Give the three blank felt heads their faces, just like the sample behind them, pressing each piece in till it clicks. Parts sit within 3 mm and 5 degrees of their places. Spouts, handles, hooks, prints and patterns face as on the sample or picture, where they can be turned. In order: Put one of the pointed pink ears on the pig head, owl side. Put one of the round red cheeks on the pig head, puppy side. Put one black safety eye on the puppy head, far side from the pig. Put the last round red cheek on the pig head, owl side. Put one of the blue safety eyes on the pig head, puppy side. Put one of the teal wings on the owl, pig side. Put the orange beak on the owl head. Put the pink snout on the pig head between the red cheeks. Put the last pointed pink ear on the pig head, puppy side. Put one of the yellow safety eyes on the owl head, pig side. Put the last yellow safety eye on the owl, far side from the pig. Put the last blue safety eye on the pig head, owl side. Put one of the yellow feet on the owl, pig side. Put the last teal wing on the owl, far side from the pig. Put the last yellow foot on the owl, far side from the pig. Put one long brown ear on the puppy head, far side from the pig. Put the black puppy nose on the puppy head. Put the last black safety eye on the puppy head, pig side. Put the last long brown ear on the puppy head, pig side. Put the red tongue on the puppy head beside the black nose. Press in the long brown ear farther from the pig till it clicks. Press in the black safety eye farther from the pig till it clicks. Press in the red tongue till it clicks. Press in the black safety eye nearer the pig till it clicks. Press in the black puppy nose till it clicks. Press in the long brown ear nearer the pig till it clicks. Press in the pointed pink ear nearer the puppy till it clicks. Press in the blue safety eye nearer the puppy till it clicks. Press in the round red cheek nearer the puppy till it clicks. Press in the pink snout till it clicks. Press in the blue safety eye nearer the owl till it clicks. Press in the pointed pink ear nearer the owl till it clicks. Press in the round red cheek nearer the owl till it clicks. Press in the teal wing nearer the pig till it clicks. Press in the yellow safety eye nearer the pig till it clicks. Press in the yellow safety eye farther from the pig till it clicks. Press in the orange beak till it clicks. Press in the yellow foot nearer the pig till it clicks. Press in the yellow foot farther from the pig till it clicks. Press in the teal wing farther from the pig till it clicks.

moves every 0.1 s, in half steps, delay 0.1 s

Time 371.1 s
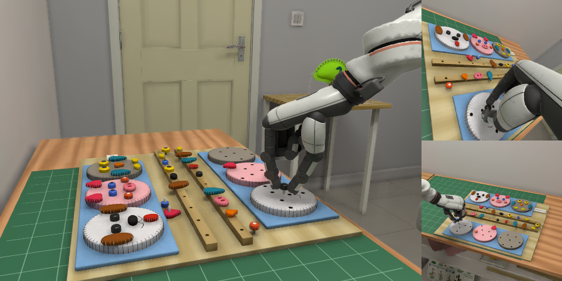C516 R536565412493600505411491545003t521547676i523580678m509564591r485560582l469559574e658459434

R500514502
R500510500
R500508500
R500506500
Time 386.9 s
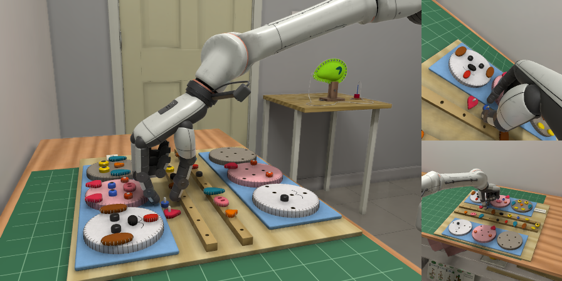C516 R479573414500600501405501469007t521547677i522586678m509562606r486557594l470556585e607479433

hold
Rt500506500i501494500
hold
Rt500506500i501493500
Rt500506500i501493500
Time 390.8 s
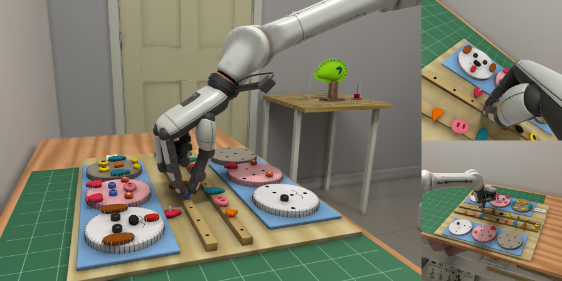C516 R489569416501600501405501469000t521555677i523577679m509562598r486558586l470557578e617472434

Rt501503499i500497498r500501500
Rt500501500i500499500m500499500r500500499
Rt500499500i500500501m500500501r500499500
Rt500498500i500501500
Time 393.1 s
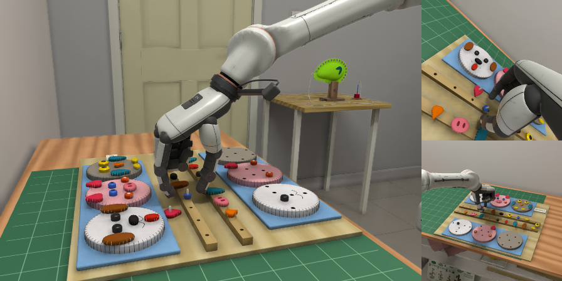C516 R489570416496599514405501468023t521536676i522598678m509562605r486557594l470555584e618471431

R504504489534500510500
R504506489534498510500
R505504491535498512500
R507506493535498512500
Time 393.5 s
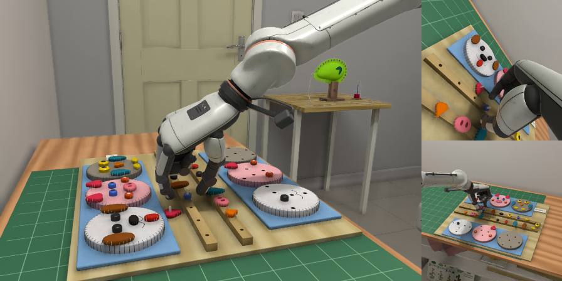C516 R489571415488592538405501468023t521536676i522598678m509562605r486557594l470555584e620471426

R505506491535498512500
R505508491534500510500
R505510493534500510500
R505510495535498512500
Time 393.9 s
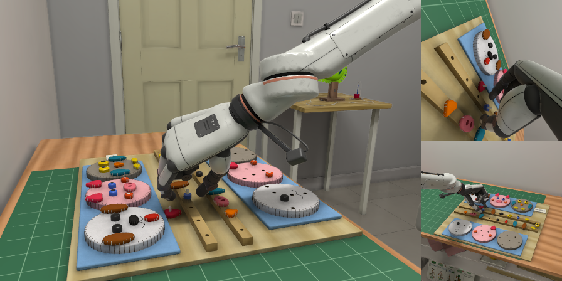C516 R490572415481578559406501467023t521536676i522598678m509562605r486557594l470555584e619472421

R503508495533498513500
R503508495528498509500
R504508497523500506500
R502502500515500505500
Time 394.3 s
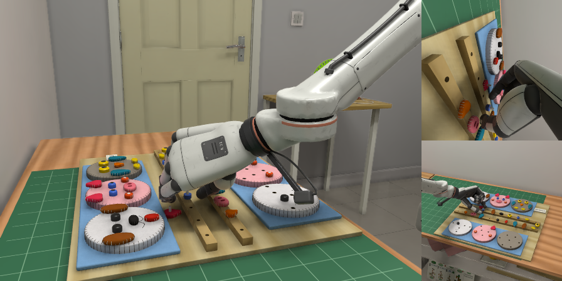C516 R490573415475563573406501466023t521536676i522598678m509562605r486557594l470555584e617474416

R502502498509500503500
R502500500504500501500
hold
hold
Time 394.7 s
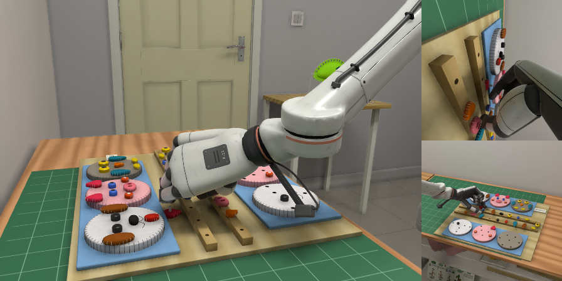C516 R490573414474559576406501466023t521536676i522598678m509562605r486557594l470555584e616475415

hold
R500498502500504500500
R498498502500510500500
R498498502500520500500
R498498502500526500500
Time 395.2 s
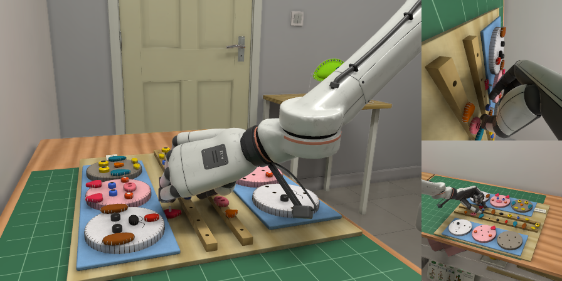C516 R490573415478559577404501472023t521536676i522598678m509562605r486557594l470555584e614477413

R500496500500524500500
R500496500500522500500
R500496500500516500500
R500498502500508500500
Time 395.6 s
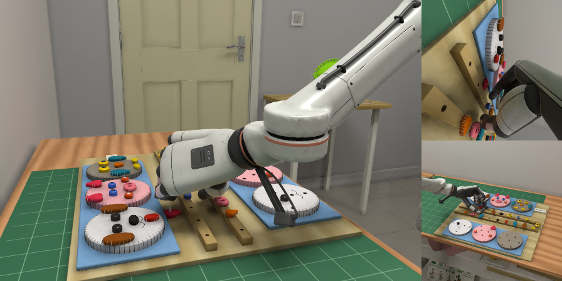C516 R490573415491560580401501488023t521536676i522598678m509562605r486557594l470555584e610481410

hold
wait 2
Rt500504500i499496500
hold
Ri500496500
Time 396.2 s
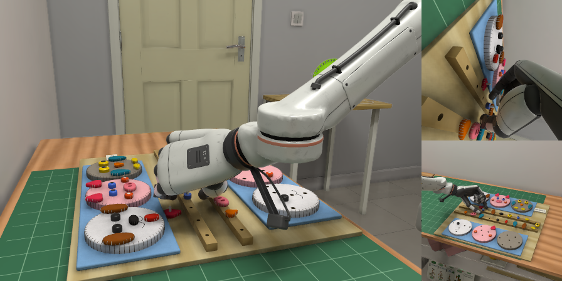C516 R490573415494560580400501491020t521537676i521596678m509562605r486557594l470555584e609482409

Rt500503500i500495500
Rt500503500i500495500
Rt500503500i500495500
Rt500503500i500495500
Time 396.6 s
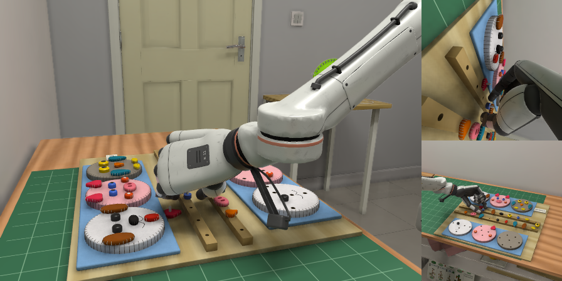C516 R490573415494560580400501491015t521541676i522592678m509562605r486557594l470555584e609482409

Rt500503500i500495500
Rt500503500i501495500
Rt500503500i501495500m499500500
Rt500503501i501499500
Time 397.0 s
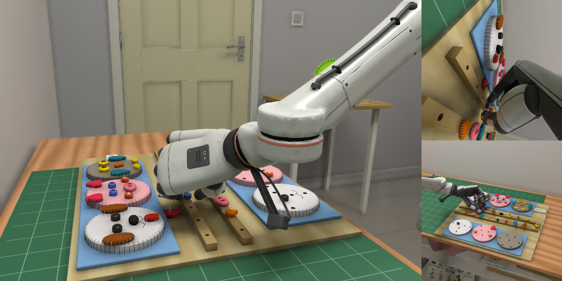C516 R490573415494560580400501491008t522545676i522586678m509562606r486557594l470555584e609482409

Rt500503500i500500499m500499500
Rt500504500m501500500
Rt499506500i499500500
Ri499501500
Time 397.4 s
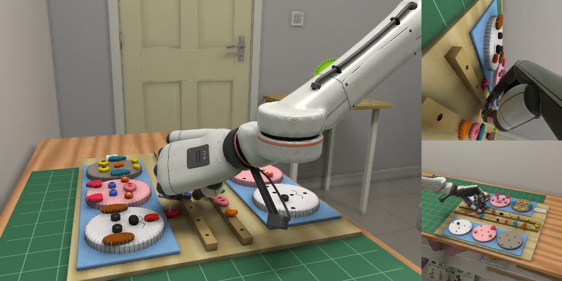C516 R490573415494560580400501491005t522548677i523586678m509562606r486557594l470555584e609482409

Rt500504500
Rt500501499i500497499
Rt501503499i501494499m500500497r500501497l500501498
Rm500499495r500500496l500500497
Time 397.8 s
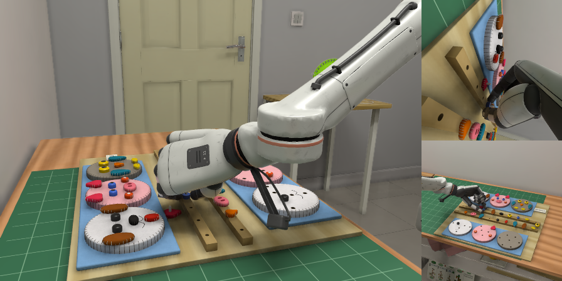C516 R490573415494560580400501491001t521552677i522587678m509562606r486557594l470555584e609482409

R500492502i501496499r500500496l500500496
R502488502m500500495r500500496l500500496
R502486500i500497499l500501497
R502482500m500501497r499501497
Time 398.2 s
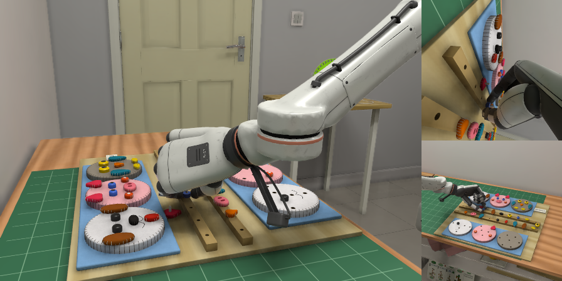C516 R490571415494560580400501491001t521551677i523585678m509562600r486557589l470556580e610482410

R500472502
R500470502500502500500
R502478502
R502488502
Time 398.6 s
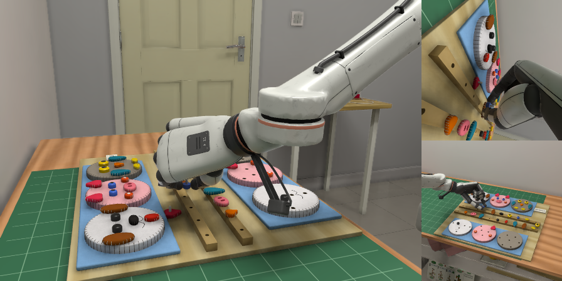C516 R490566415494560580400501492001t521551677i522585678m509563598r486557587l469557579e611481410

hold
hold
hold
R500484502
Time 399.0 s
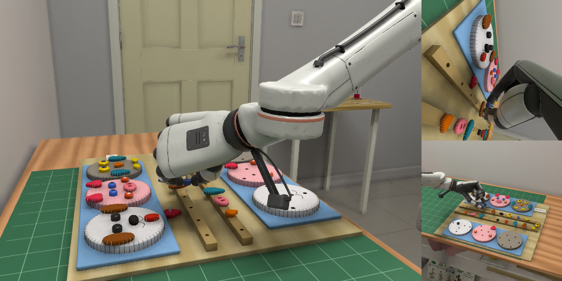C516 R490565415494559580400501492001t521551677i522585678m509563598r486557587l469557579e611480410

R500474502498498500500
R501476504486498498500
R501486506473496497500
R499488508467496498500
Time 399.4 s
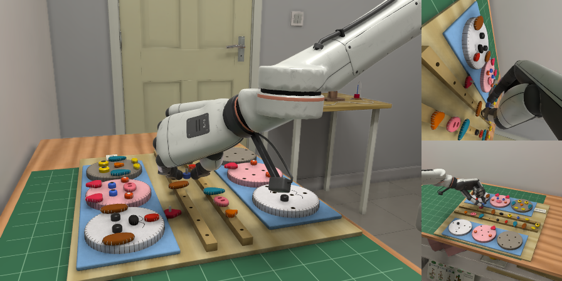C516 R490562415494567574401502490001t521551677i522585678m509563598r486557587l469557579e614477414

R502490510463496498500
R500490510463496496500
R500490510463494496500
R500490510461494495500
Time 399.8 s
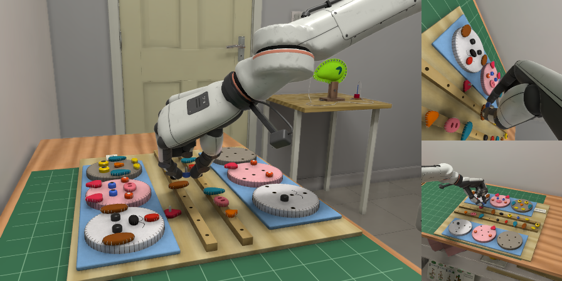C516 R490561416494584553401501486001t521551677i522585678m509563598r486557587l469557579e619472421

R500492512462496494500
R500492510462496494500
R500494510462496494500
R498494513462494494500
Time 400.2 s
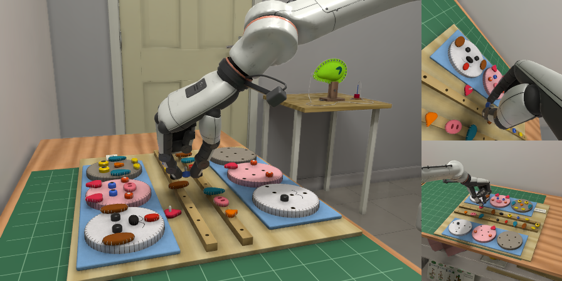C516 R490561416497596528402502482001t521551677i522585678m509563598r486557587l469557579e621470428

R498496513462494494500
R498498513462496494500
R498498513462496492500
R500500512462496492500
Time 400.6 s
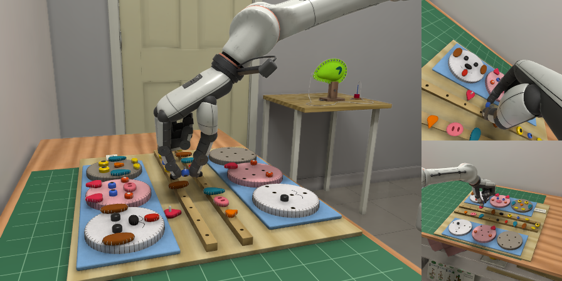C516 R489561417500600504402501479001t521551677i522585678m509563598r486557587l469557579e620470432

R500502510462494492500
R498502511462494492500
R498504511462494490500
R500504510462496490500
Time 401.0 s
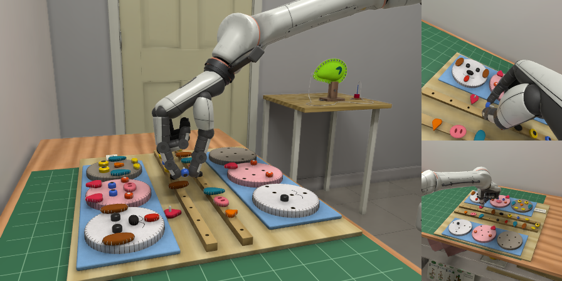C516 R489561418507596474403500474001t521551677i522585678m509563598r486557587l469557579e614474440

R500508510464496490500
R499508508464494490500
R499508508464494490500
R499508508470496491500
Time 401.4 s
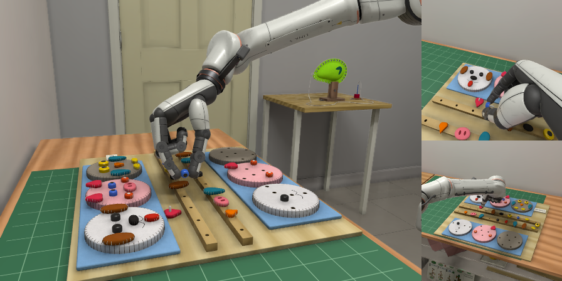C516 R488562418514587453404500471001t521551677i522585678m509563598r486557587l469557579e608479445

R501512506476496492500t500505498m500500499r500501499l501500499
R500528502485498495500
R500542500
R502538500
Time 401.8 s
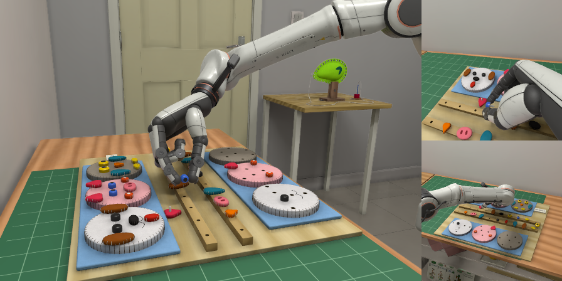C516 R488567418519578441405500469001t521552676i522585678m509563597r486558586l470557578e601486449

R504526499
R502510500
R502502500
hold
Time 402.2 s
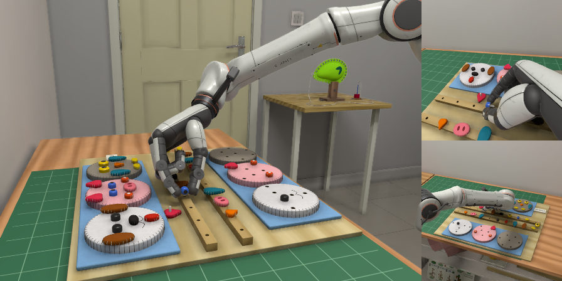C516 R488571418519578441405500469001t521552676i522585678m509563597r486558586l470557578e600487450

hold
R504504497
R506508497
R506508497
R502504500
R502502500
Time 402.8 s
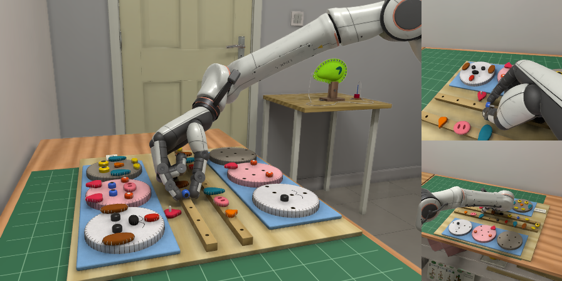C516 R489573418519578441405500469001t521552676i522585678m509563597r486558586l470557578e600487450

hold
R502498500
hold
Rt500502500i500498500
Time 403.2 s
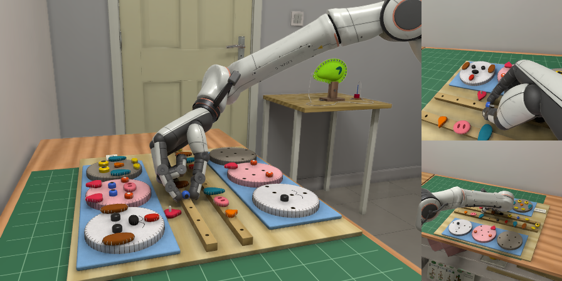C516 R489573418519578441405500469001t521552676i522585678m509563597r486558586l470557578e600487450

Rt500501500i500499500
Rt500499500i500501500
Rt500499500
Rt500498500i500502500
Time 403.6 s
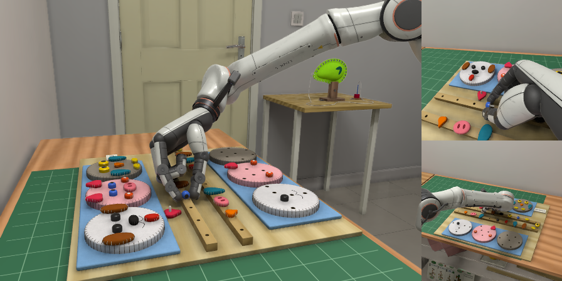C516 R489573418519578441405500469002t521551676i522586678m509563597r486558586l470557578e600487450

Rt500497500i499503500
Rt500492500i499506500m500500501r500500501l500500501
Rt500487500i499511500m500500503r500500503l500500502
Ri500508500r500498504
